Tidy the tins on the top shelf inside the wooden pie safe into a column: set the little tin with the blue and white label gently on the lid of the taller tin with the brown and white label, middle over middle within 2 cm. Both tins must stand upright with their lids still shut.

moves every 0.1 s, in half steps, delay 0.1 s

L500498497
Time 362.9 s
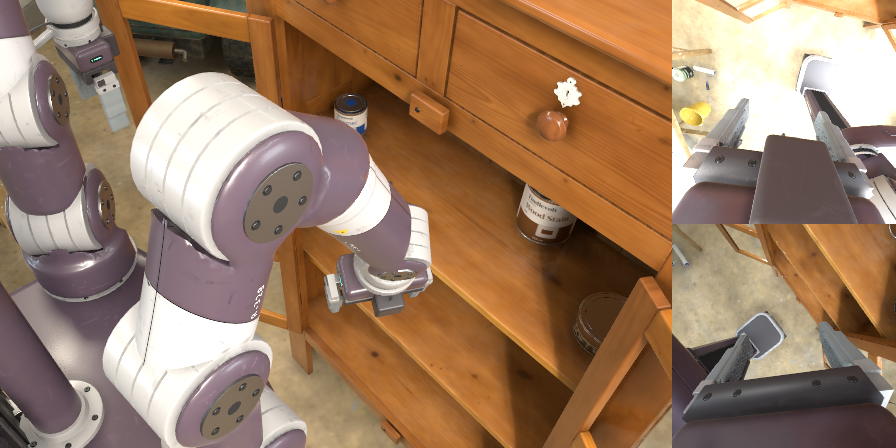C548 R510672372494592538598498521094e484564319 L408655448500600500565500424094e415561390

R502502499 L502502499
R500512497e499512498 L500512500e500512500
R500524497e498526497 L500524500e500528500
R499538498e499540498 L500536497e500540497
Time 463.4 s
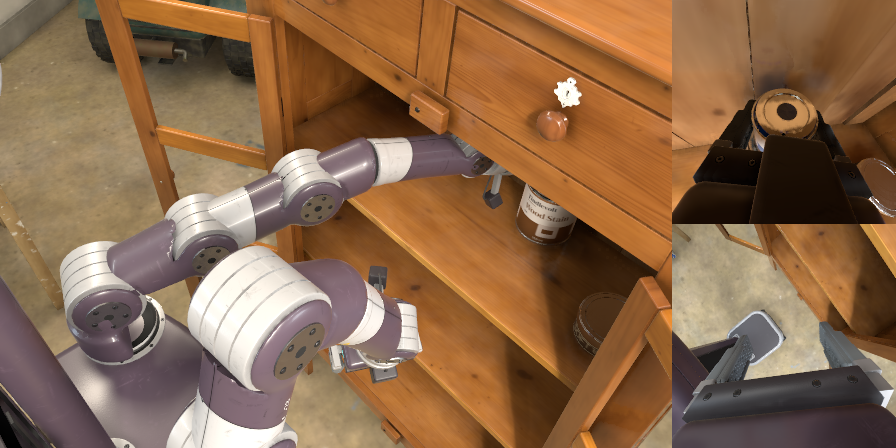C548 R510712372494592538598498521094e484604319 L601690459586538535538501407075e487662412

hold
hold
hold
hold
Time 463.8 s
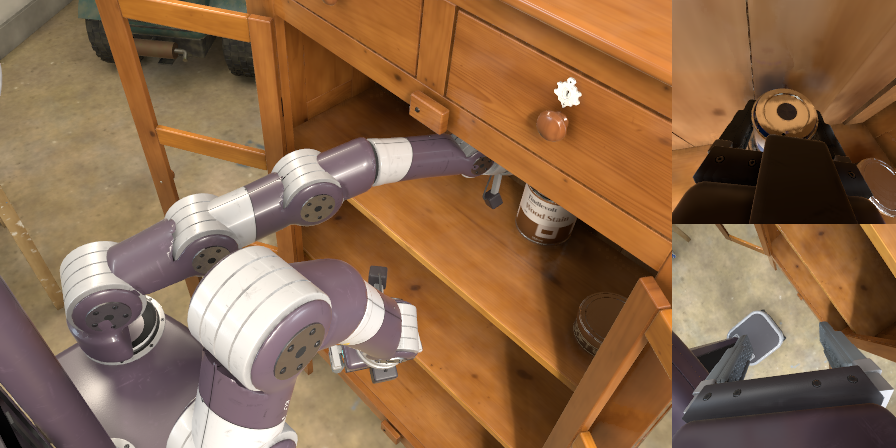C548 R510712372494592538598498521094e484604319 L601690459586538535538501407075e487662412

L497502500
L498508501
L498508501
L498506501
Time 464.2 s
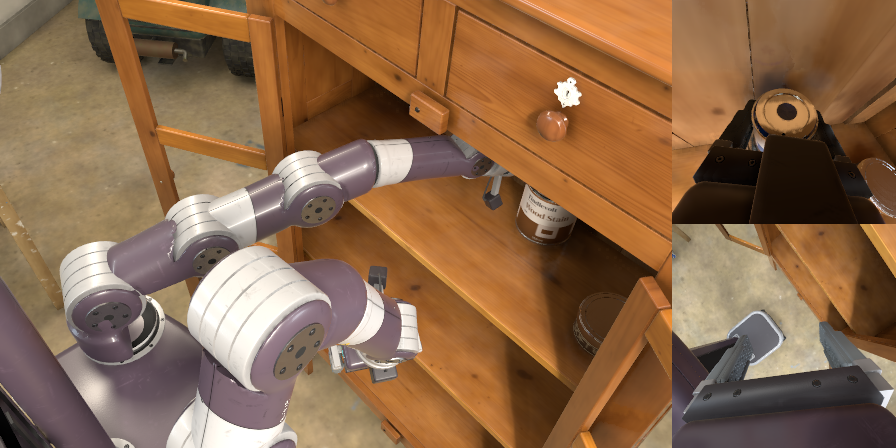C548 R510712372494592538598498521094e484604319 L601692459586538535538501407075e488663412

L497504500
L496504498
hold
hold
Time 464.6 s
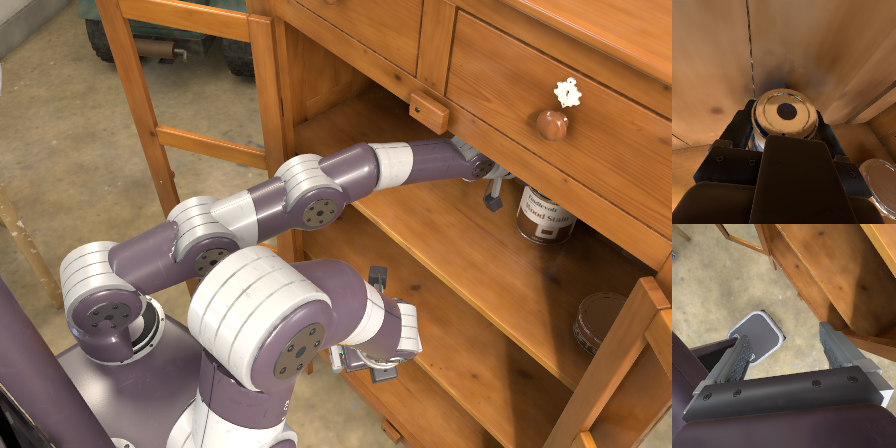C548 R510712372494592538598498521094e484604319 L601693460586538535538500407075e488665412

hold
hold
hold
hold
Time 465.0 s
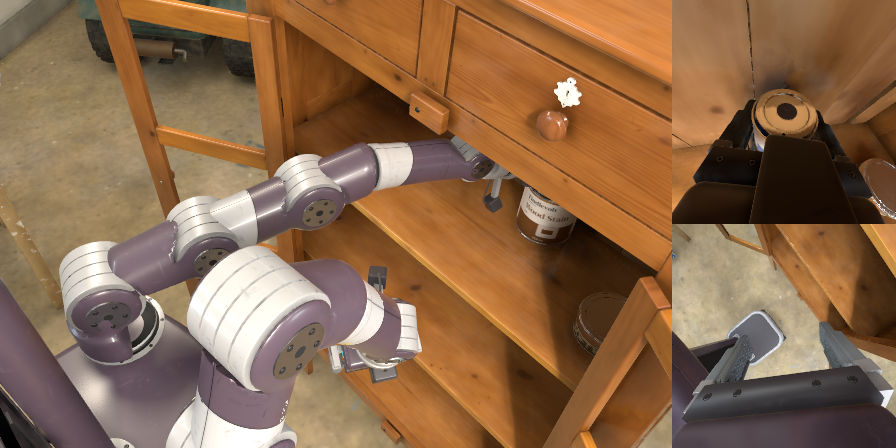C548 R510712372494592538598498521094e484604319 L601693460586538535538500407075e488665412

hold
hold
hold
hold
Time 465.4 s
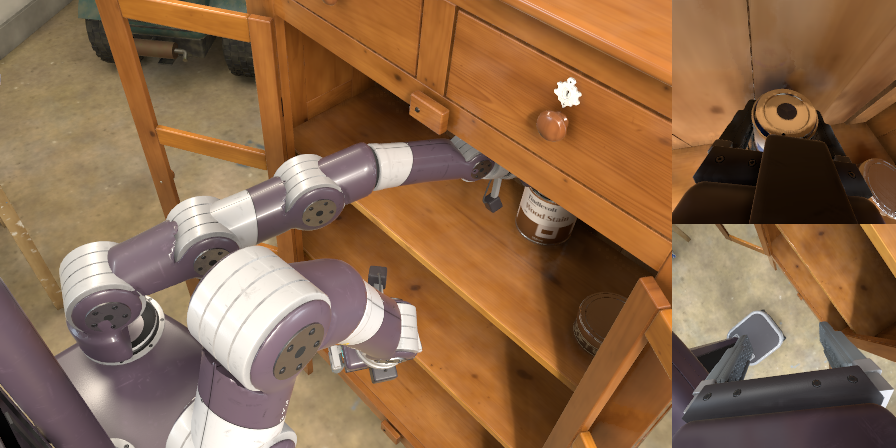C548 R510712372494592538598498521094e484604319 L601693460586538535538500407075e488665412

L496502498500500500519
hold
hold
L484496495
